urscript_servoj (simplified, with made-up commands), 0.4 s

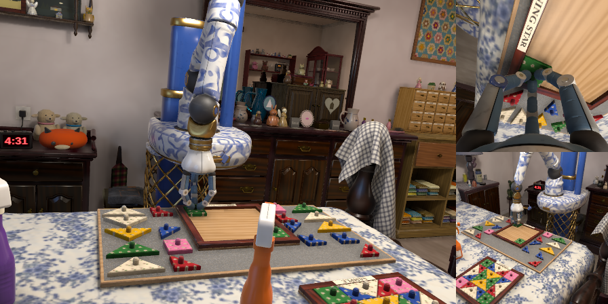R joints 3 39 -13 127 32 16 -37, 406 -92 43, 1 0 -100, 99 -12 1, 7, tips 0 -10 146, 11 7 146, -9 6 146. Torso joints 470. Base. Camera 1343 -388 388, -91 36 -20, 35 93 10
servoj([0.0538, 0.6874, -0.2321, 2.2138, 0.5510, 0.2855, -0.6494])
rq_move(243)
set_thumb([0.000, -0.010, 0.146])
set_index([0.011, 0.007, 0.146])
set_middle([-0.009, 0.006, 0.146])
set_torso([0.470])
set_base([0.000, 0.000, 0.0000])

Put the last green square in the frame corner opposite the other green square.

rq_move(236)
set_thumb([0.000, -0.012, 0.146])
set_index([0.013, 0.008, 0.146])
set_middle([-0.011, 0.007, 0.146])
set_base([0.000, 0.000, -0.0001])
